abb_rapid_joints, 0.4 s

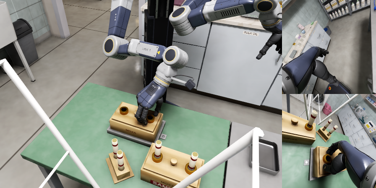R joints 13 42 -53 74 -5 -104 90, 557 -169 90, 0 0 -100, 50 -87 0, 41, tips 14 19 124, 23 75 126, 6 75 125, -10 40 62, -22 39 55. L joints -43 66 65 98 -96 -94 51, 448 316 255, 4 -2 -100, 20 -98 3, 96, tips 15 12 123, 21 -106 124, 4 -106 125, -13 -107 122, -28 -104 102. Torso joints 656. Base. Camera 1086 -282 682, -74 11 -66, 14 99 1
T_ROB_R: MoveAbsJ [12.7,42.0,-52.7,74.3,-5.1,-104.0,90.1], vmax, fine, tool0;
T_ROB_R: g_MoveTo 41.1;
T_ROB_R: Set_thumb [14.3,19.0,123.9];
T_ROB_R: Set_index [23.5,75.0,125.7];
T_ROB_R: Set_middle [6.2,75.2,124.9];
T_ROB_R: Set_ring [-9.7,40.2,61.7];
T_ROB_R: Set_little [-21.7,39.3,55.3];
T_ROB_L: MoveAbsJ [-43.5,66.4,65.1,97.6,-95.9,-93.5,51.2], vmax, fine, tool0;
T_ROB_L: g_MoveTo 96.0;
T_ROB_L: Set_thumb [15.0,12.0,123.1];
T_ROB_L: Set_index [21.1,-105.7,124.2];
T_ROB_L: Set_middle [4.0,-106.2,125.3];
T_ROB_L: Set_ring [-12.6,-106.9,121.5];
T_ROB_L: Set_little [-28.2,-104.4,102.2];
Set_torso [656.0];
Set_base [0.0,0.0,0.0];

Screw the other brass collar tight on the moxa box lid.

T_ROB_R: MoveAbsJ [27.1,37.0,-60.9,86.1,-0.9,-88.1,63.8], vmax, fine, tool0;
T_ROB_R: g_MoveTo 36.5;
T_ROB_R: Set_thumb [15.4,22.9,124.9];
T_ROB_R: Set_index [23.5,69.1,125.7];
T_ROB_R: Set_middle [6.3,71.6,125.9];
T_ROB_R: Set_ring [-10.0,40.5,66.2];
T_ROB_R: Set_little [-20.7,39.3,59.3];
T_ROB_L: MoveAbsJ [-43.5,66.3,65.1,97.6,-95.8,-93.5,51.3], vmax, fine, tool0;
Set_torso [656.8];
Set_base [-0.1,0.0,0.0];
